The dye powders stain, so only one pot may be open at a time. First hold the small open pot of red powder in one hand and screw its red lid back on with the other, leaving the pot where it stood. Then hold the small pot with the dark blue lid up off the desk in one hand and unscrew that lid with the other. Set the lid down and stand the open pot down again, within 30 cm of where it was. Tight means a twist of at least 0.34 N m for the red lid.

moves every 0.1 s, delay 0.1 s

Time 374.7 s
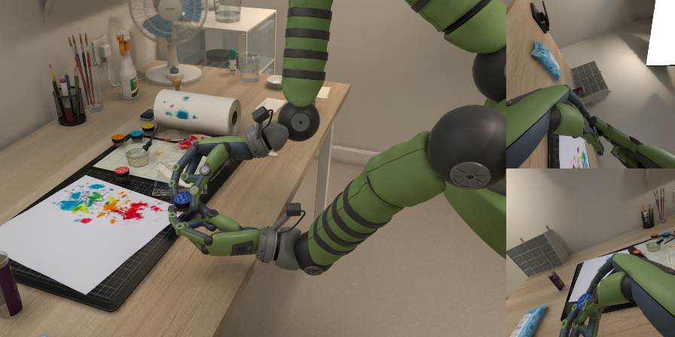C530 R470624442451558435418495557021t515514646i515563644m506537567e540508493 L470629443426476563566495575019t516484647i515435644m506463569e568570387

R498499501500483500500
hold
R501498499
hold
hold
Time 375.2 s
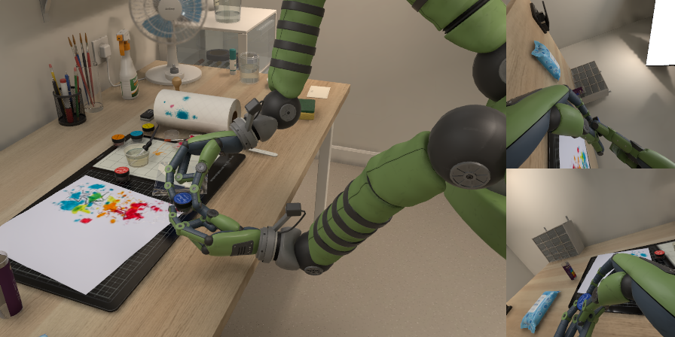C530 R470624442467558426408495538021t515514646i515563644m506537567e543509499 L470629443426476563566495575019t516484647i515435644m506463568e568570387

Rt500508501i501492498
Rt500502500i500498499
Rt500499500i500501500m500500499
Rt500499500i500501500m500500499
Rt500498500i500501500m500500499
Rt500498500i500502500m500499500
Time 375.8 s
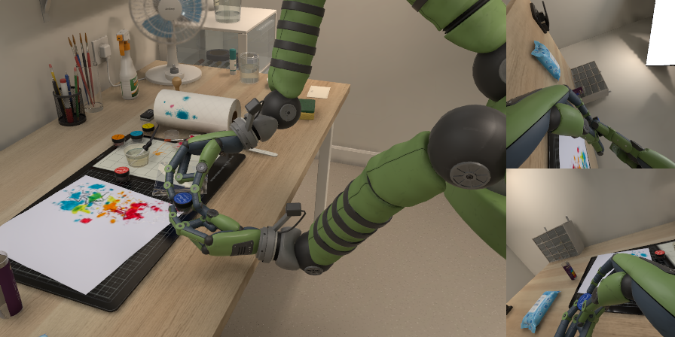C530 R470624442467558426408495538023t516512646i515565645m506537567e543509499 L470629443426476563566495575019t516484647i515435644m506463568e568570387

Rt500494499i500508499m500499502
Rt499493499i500509499m500498505
Rt499496499m501496506
Rt499499500i500502500m500500506
R501499500500502500500t500502500m500501506
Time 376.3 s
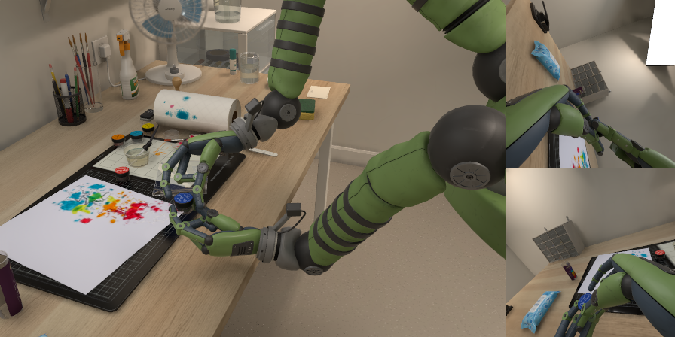C530 R470624442467558426408495538033t516506646i515574644m506535571e543509499 L470629443426476563566495575019t516484647i515436644m506463568e568570387

R503499498500509500500t499502500m500501505
R504498497500516500500
R506498495500522500500m500500503
R506499496500524501500
R506500495501525501500
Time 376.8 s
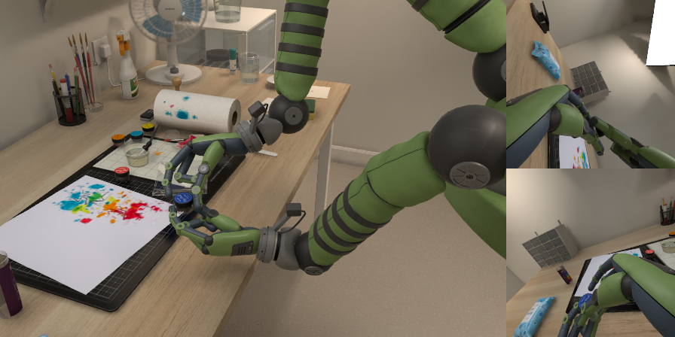C530 R470623442456558431414496551031t516508646i515573644m506536576e542508495 L470629443426476563566495575019t516484647i515436644m506463568e568570387

R505500495501525501500m500499502
R504499494501525500500
R504499495501525500500
R503499495501525501500
R503499495501525501500
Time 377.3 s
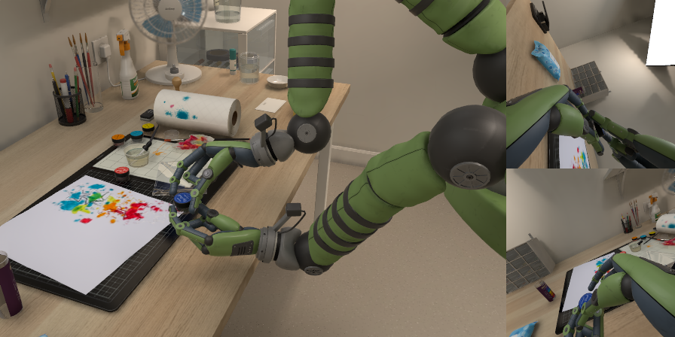C530 R470624441435558451437495578031t515508646i515573644m506535578e536509484 L470629443426476563566495575019t516484647i515436644m506463568e568570387

R502499494501525501500
R502499494501525500500
R502499494501526500500
R502499494501524500500
R502499495501517500500
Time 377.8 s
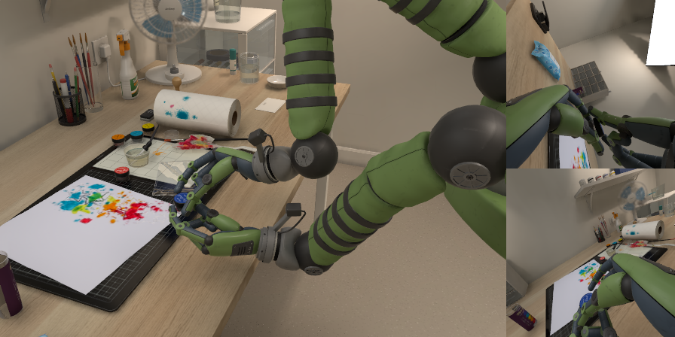C530 R470624441421557478469493595031t515508646i515573644m506535578e530513472 L470629443426476563566495575019t516484647i515436644m506463568e568570387

hold
R501499500
hold
hold
Rm500498502
Rt500505500i500495500
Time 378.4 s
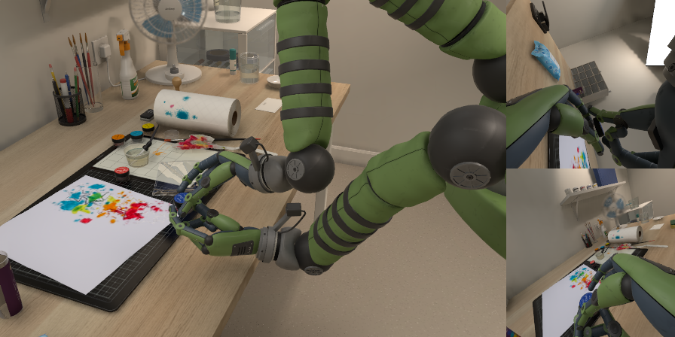C530 R470624441419558490483493598031t515508646i515573644m506535578e528516467 L470629443426476563566496575019t516484647i515436644m506463568e568570387

hold
Ri500495500
Rt499505500i500495500
Rt499500500i500495500
R501499500499499500500t499500500i500499500
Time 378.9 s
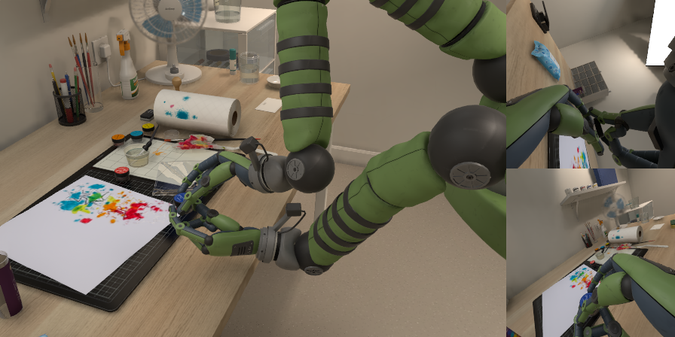C530 R470624441419558490483493598022t516513646i515567644m506534580e528516467 L470629443426476563566496575019t516484647i515436644m506463568e568570387

R501499501499492500500t499505501i500496499m501499500
R501499502499485500500t499512501i500493497m501500497
R501499504500479500500t499515501i501489497m501500496
R500498504500477501500t499512501m500500496
R500499504500476500500t498512501i501489497m500500496
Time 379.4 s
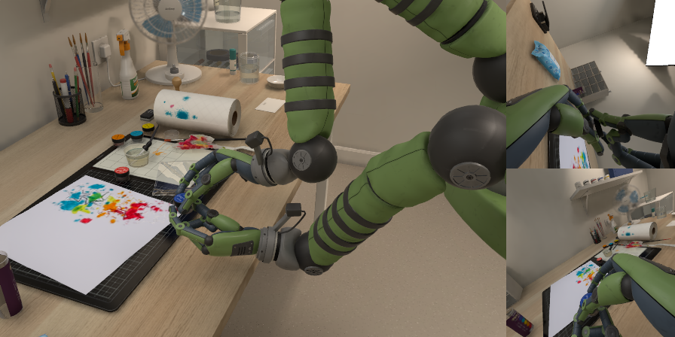C530 R470624441422558477467493594020t517516647i515566643m507535578e530513471 L470629443426476563566495575019t515484647i515435644m506463568e568570387

R500499504500476500500i501488497m500500496
R500499503500476500500m500500496
R500499503500476500500m501500496
R499498503500476500500
R499498503500476500500t499510500m501500496
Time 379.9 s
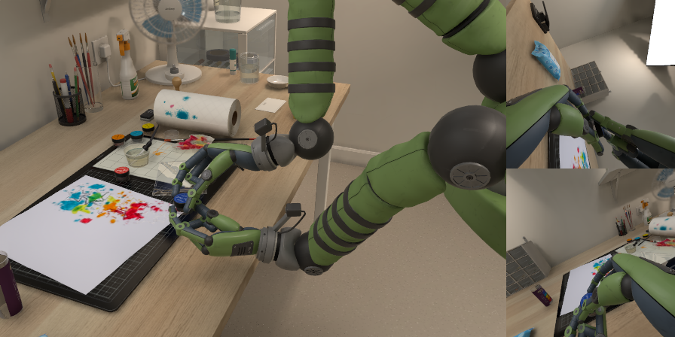C530 R470624441434558452437493578019t516517647i515566644m506535574e535510482 L470629443426476563566495575019t515484647i515435644m506463568e568570387

R498498503500476500500
R498499503499476500500
R498499502499476500500m500500496
R498499502499476500500
R498499502500476500500
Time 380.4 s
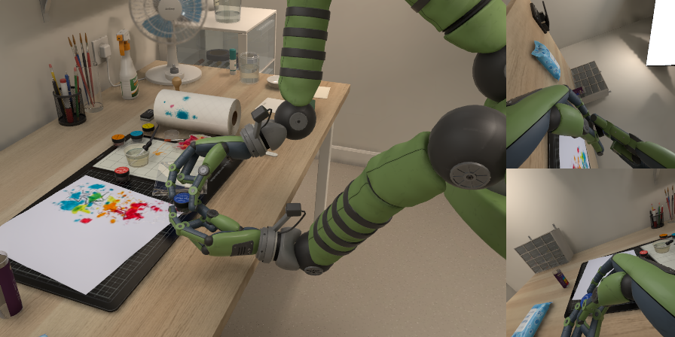C530 R470623441452557434417494555020t516516647i515565644m507536572e540508492 L470629443426476563566495575019t515484647i515435644m506463568e568570387

R498499502500477500500t500508501i501492498
R499499502500484501500t500503500i500497499m500500499
Rt500499500i500501500m500500501
R501499499500497500500t500499500i500501500
Rt499498500i500502500
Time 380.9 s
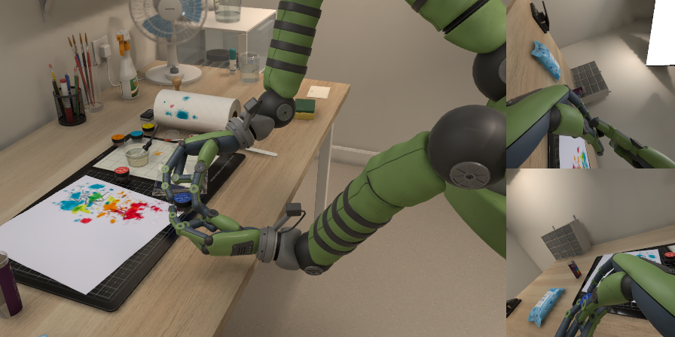C530 R470623441471557423405493530021t517514647i515566644m506536571e542510499 L470629443426476563566495575019t515484647i515435644m506463568e568570387

Rt499498500i500502500
Rt499495500i500506500m500499501
Rt498494499m500500503
hold
Rt499499499m500500503
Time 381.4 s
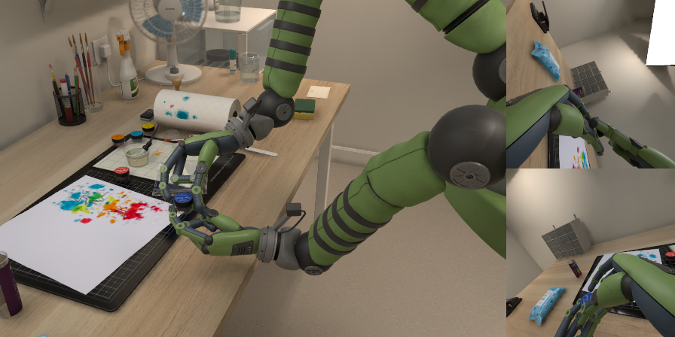C530 R470624441472558423405494530031t516508647i515573644m506535573e542510499 L470629443426476563566496575019t515484647i515436644m506463568e568570387

R502498499500501501500m500500503
R503498499500508501500
R504498498500515501500m500500503
R504499497500521500500
R504499497500523500500m500500502
